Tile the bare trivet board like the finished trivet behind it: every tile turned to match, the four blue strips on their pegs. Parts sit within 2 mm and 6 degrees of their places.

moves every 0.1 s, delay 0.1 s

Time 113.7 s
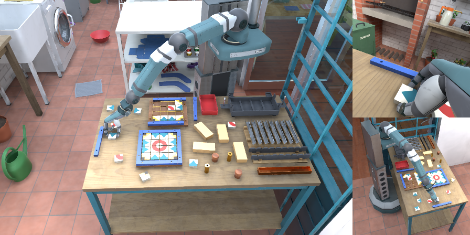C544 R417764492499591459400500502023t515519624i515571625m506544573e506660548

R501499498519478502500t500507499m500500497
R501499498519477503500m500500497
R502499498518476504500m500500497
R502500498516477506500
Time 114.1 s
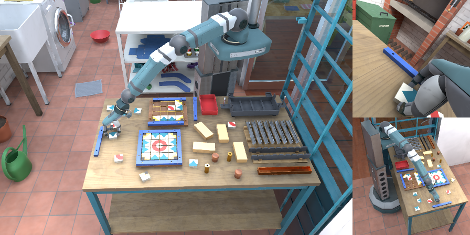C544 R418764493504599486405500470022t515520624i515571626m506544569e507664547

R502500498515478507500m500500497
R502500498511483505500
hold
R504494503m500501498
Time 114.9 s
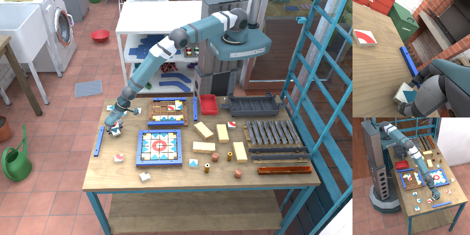C544 R423759497499600504415501447023t515520624i515571626m506545564e506649546

R551489542498510494500
R552491542498510493500
R552493542498510493500
R552494543498510493500
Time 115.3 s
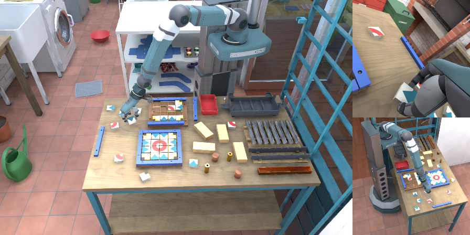C544 R447753516507600500409507460023t515520624i515571626m506545564e508621551

R552496543498511493500
R552497544498512493500
R552498544498512494500
R552499543498512494500
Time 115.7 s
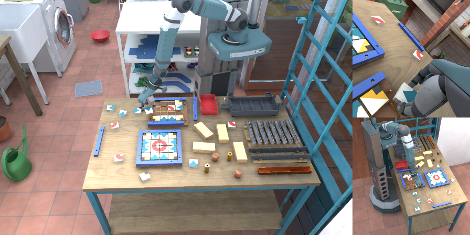C544 R469751534515599495404514475023t515520624i515571626m506545564e510610558

R552501543498513494500
R547505540499513494500
R537509532499510495500
R524509521499507497500
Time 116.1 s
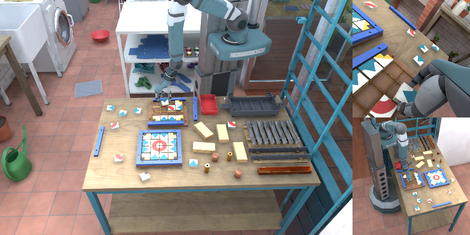C544 R490752551521597489402521492023t515520624i515571626m506545564e509608564

R511505510
R502502503500501499500
hold
hold
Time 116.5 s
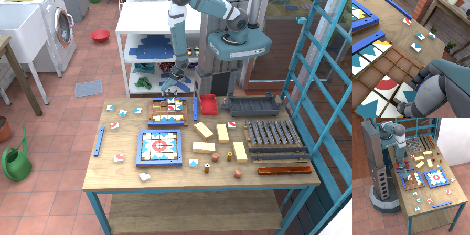C544 R494754554523597487403522497023t515520624i515571626m506545564e508609565

hold
R500502500500499500500
R500505500
R500506500
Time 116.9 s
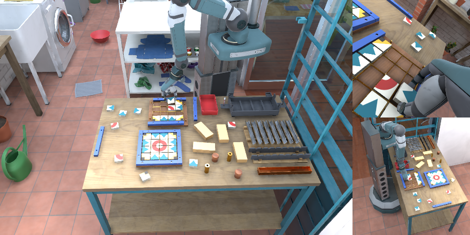C544 R494755555523597488403522496023t515520624i515571626m506545564e508609565

R500507500
R500507500
R500506500
R500504500
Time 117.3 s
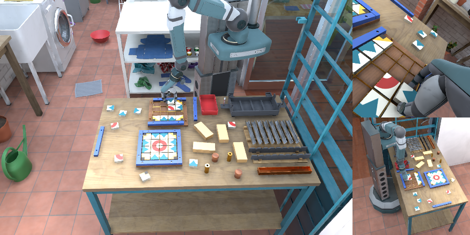C544 R494758554523597488403523496023t515520624i515571626m506545564e507612565

hold
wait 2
R500500500t500503500i500496499
R500501500t500501500i500499500
Rt500498500i500502500
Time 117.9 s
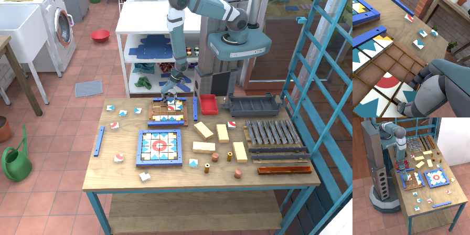C544 R494758554523597488403523496024t515519624i515570626m506545564e506614564

R499499500t500496500i500505500
R493490498500500501500t500490500i500513500m500499502
R483481496499501502500m500499505
R467482492498503503500t500495500i500507500m500499507
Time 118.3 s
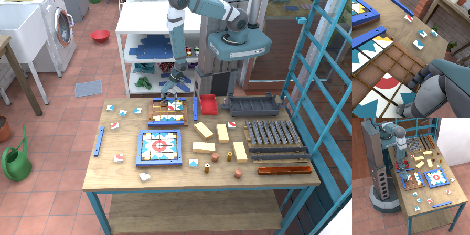C544 R493757554522597488403522496031t515515624i515576626m506544565e507612565

R453489489497504505500m500500506
R445495487496504506500m500500505
R443498486496505506500
R443500486496505505500
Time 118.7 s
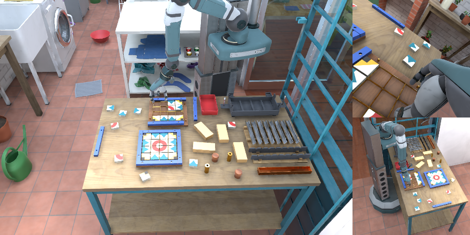C544 R472752548514597482401515501039t515510624i515583626m506543573e507611566

R443502487496504506500
R443504487496504506500
R444505487496504506500
R444507487496504506500
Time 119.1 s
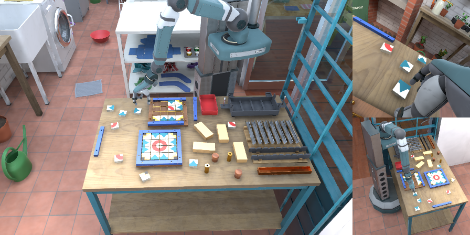C544 R447753542506597476401508507039t515510624i515583626m506543574e503620565

R447509488496504506500
R458513491496503505500
R471514494497502504500
R485509497
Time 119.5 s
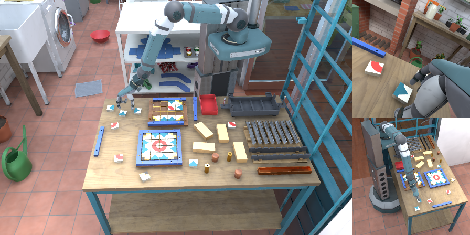C544 R428756537499596471401502511039t515510624i515583626m506543574e500630565

hold
hold
hold
hold
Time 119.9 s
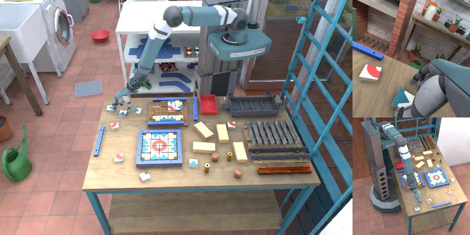C544 R425759536497595470401500512039t515510624i515583626m506543574e500634564

R500506500t500505500i500496500
R500511501499501501500
R501512501i500496500
R500509500t500504500i500495500
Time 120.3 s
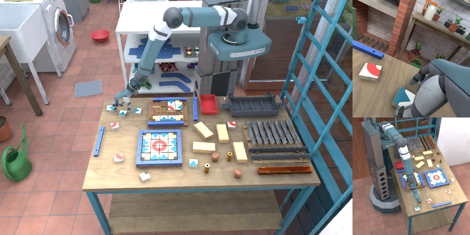C544 R425762536496595469401500512033t515514624i515580626m506543574e499637564

R500507500i500495500
R500505500t500504500i500494500
Rt500504500i500494500
Rt500504500i500493500
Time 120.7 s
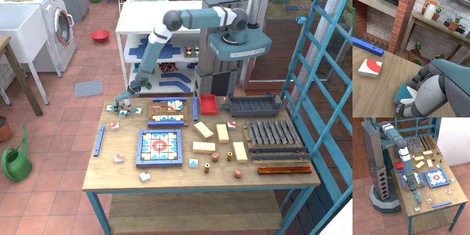C544 R424764536496595469401500512027t515517624i515574626m506543574e499639564

Rt500504500i500493500
Rt500501500i500497499
Rt500505499i500494498m500500499
R501498500501499499500t501507499i501493498m500500497
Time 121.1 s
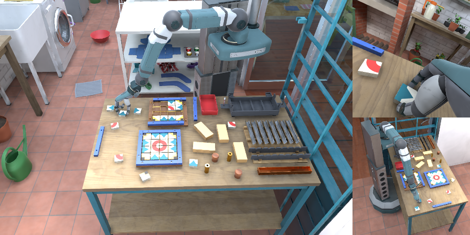C544 R424764536496595469401500512024t515518625i515571626m506543574e499639564

R504490500505494497500t501508499i501493499
R508481501510488495500m500500497
R513481501517480492500t500508499m500500497
R518485501521472489500m500500497
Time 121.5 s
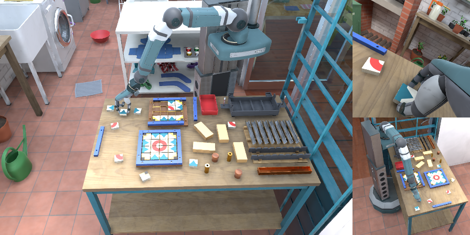C544 R427759537504598479400504501023t515519625i515570626m506543570e500632564

R520490501522468487500
R521492502521466486500m500500497
R522494502519464486500
R522495502516463486500
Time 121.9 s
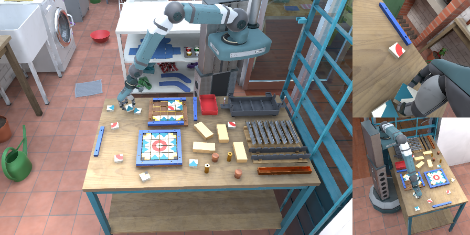C544 R436755540522596517413527460023t515520624i515570626m506544567e502628562

R523496502514463485500t501507499m500501498
R523497502512463484500
R523497503510463484500
R524498504508462483500
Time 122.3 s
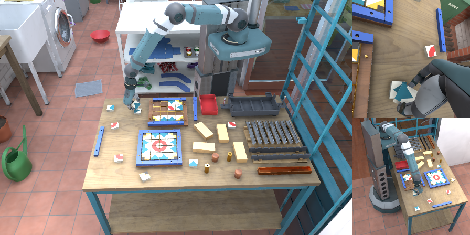C544 R446753542523584548453553430023t515520624i515570626m506544565e502630559

R525499504506462482500
R525499505504463481500
R525498505502463481500
R525498506500463480500
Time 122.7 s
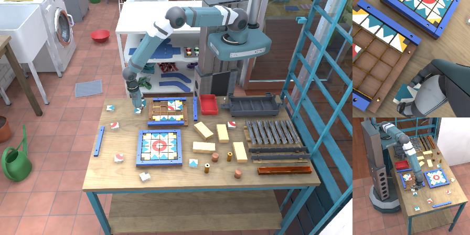C544 R456752545512575565510564424023t515520624i515570626m506545564e503633556

R525498507498464479500
R525498508496465478500
R524498508494466477500
R524499508492467476500
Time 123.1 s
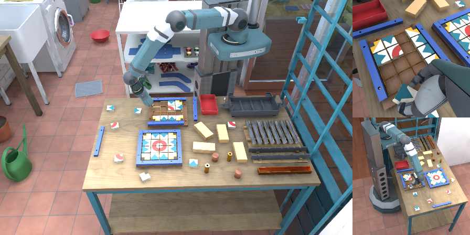C544 R466751548500576564565549442023t515520624i515570626m506545564e503637554

R524499508489468475500
R524500509487470474500
R522500509486472473500
R521502509485475473500
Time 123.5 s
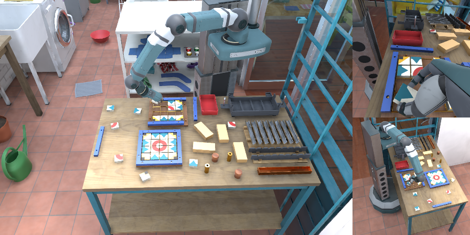C544 R476751551503586551596511476023t515520624i515570626m506545564e503642553

R518505507486480476500
R513507505488486482500
R507505503493492490500
hold
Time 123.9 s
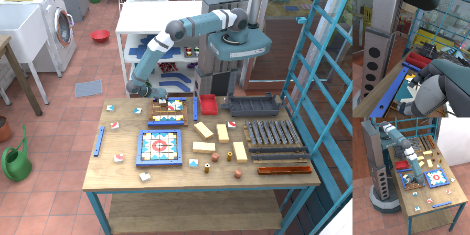C544 R483754553519591537598479503023t515520624i515570626m506545564e502648554

hold
hold
R501502500502501500500
R501504500503501501500
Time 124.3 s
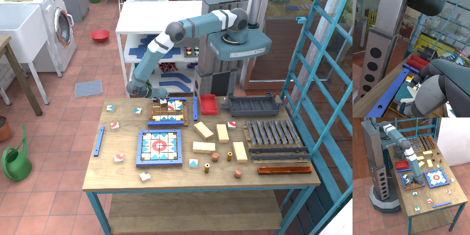C544 R484754553520591537597478504023t515520624i515570626m506545564e502649554

R501506499502501501500
R500507499
R500508500
R500508501
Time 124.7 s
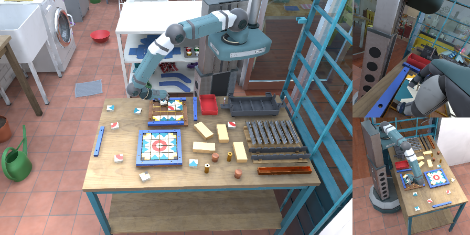C544 R484757553520590539598478502023t515520624i515570626m506545564e502652553

hold
hold
R500500500
hold
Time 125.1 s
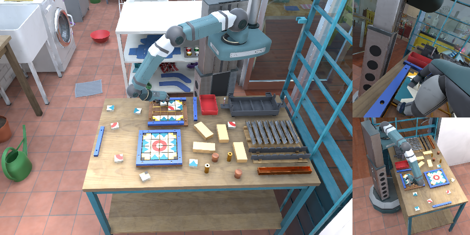C544 R484758553520590538598478502023t515520624i515570626m506545564e502654553

Rt500505499i500495499
R500501500t500502500i500498500
Rt500499500i500501500
Rt500497500i500503500
R501499500500500501500t500495500i500505500
R504489498503502505500t500494500i500508500m500499504
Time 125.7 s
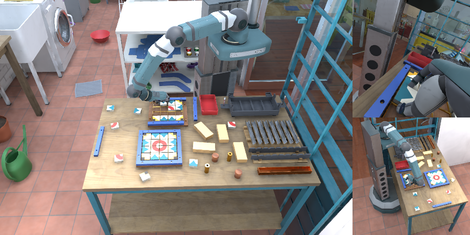C544 R484759553520590538598478502026t515517625i515573626m506545564e502653553

R508479495507506511500t500498500i500506500m500499507
R513480491512512520500i500503500m500499507
R519487488516518527500t500502500m500500505
R521493487516523529500m500500503
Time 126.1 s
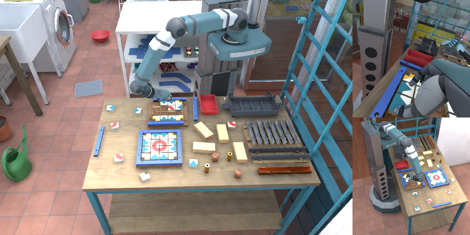C544 R488752551505587548599501488032t515514625i515579626m506543571e506634549

R520496487513526529500
R518498489510528529500m500500501
R518499490507530528500m500500501
R517499490504532527500
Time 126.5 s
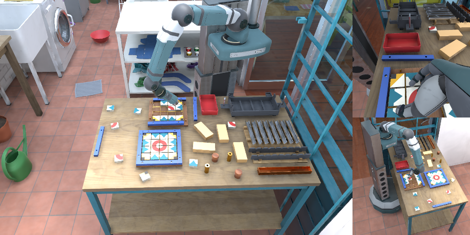C544 R496750546492576564578545456031t515515625i515579626m506543574e513619544

R516500490501534525500
R515500491498535523500
R514500492496535521500
R514500492493536519500
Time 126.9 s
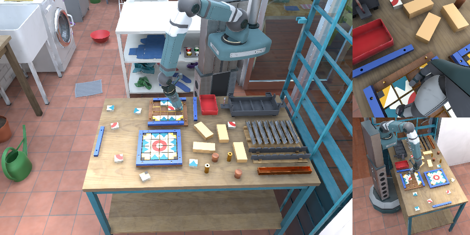C544 R504750541498574567529565429031t515515625i515579626m506543574e519609543

R515501492491537518500
R516501492488537516500
R516501492486537515500
R517501492483536513500
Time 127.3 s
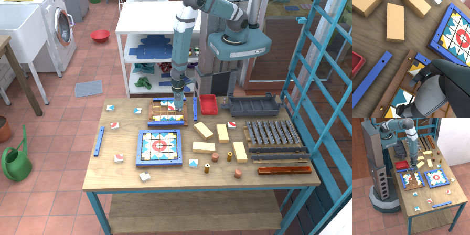C544 R511751537512584552471553421031t515515625i515579626m506543574e523604543

R517502492481536511500
R517503493479535508500
R518504493477534507500
R518505493474533505500
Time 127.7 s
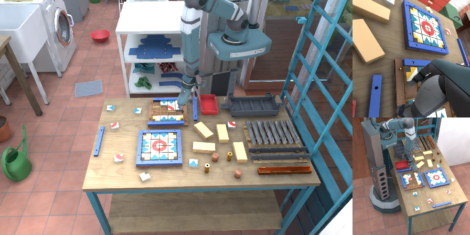C544 R519752533518597518427525437031t515515625i515579626m506543574e523607540

R519507494472531504500
R519509494470529502500
R518511495469526500500
R515514496473520498500
